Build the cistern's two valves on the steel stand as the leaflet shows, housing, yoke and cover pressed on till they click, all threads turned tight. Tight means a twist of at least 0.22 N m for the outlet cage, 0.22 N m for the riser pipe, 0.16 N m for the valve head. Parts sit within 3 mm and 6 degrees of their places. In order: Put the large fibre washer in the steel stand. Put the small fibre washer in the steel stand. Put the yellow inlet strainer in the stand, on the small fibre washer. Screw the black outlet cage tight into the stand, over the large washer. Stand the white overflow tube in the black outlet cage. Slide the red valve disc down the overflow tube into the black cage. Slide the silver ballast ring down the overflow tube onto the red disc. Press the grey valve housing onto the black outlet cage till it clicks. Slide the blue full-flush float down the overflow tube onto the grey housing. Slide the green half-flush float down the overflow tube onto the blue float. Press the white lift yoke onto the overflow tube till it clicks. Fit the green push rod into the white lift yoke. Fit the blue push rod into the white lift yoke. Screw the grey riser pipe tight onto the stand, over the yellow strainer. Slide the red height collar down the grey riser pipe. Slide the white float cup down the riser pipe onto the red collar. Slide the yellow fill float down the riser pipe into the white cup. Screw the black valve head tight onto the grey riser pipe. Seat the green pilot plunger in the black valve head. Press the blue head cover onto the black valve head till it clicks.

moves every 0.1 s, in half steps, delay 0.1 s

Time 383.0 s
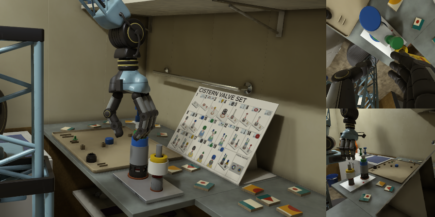C511 R478568495508599492592489463049t500463676i530535678m500536678r470534678e401425448

R416536559497514503500t500501500
R424538568497512503500t500501500
R438540576497512503500
R448542582498510505500
R457544589500510504500
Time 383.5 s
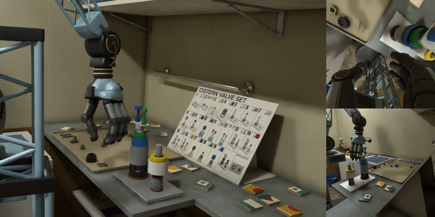C511 R458577509506599488587489453048t500463676i530534678m500535678r470534678e398426459

R462544592499508503500
R467546592499508503500
R469546591500506504500
R474542584502506504500
R479536574501506502500
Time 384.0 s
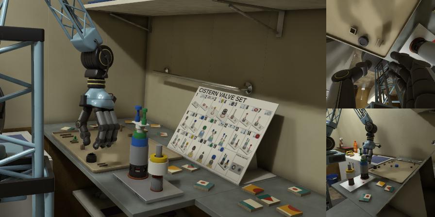C511 R447588532502599485584490446048t500464676i530534678m500535678r470534678e392433487

R482528560501506502500
R485524547
R492516532
R495510519503502501500
hold
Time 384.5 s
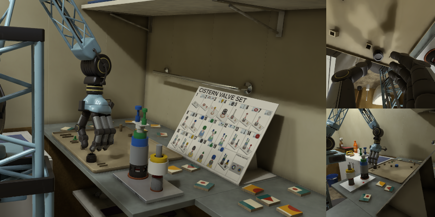C511 R442595546501599484582490443048t500464676i530534678m500535678r470534678e390440502

R499500503
hold
hold
hold
hold
R500506500
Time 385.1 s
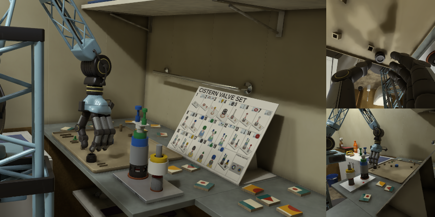C511 R442596547500599485582491443048t500464676i530534678m500535678r470534678e390440502

R500514500
R499526498
R497534499
R497534499
R500528500
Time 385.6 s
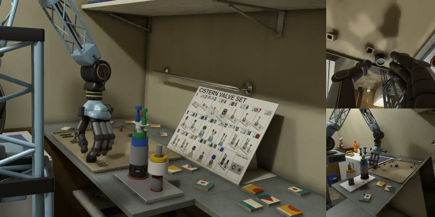C511 R442600547500599485581491443048t500464676i530534678m500535678r470534678e390442506

R500520500
R500514500
hold
hold
Rt500499500
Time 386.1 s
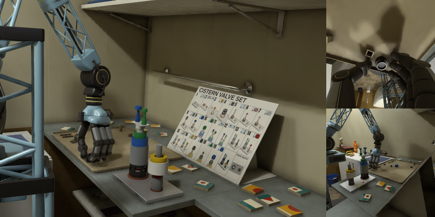C511 R442605547500599485582491443048t500464676i530534678m500535678r470534678e391445509

Rt500502500i500498500m500498500r500498500
Rt500505500i500494500m500495500r500494500
Rt500509500i500491500m500491500r500491500
Rt500511500i500489500m500489500r500489500
Rt500506500i500494500m500494500r500495500
Rt500499500i500494500m500500499r500494500
Rt500503499i500499499m500497499r500499499
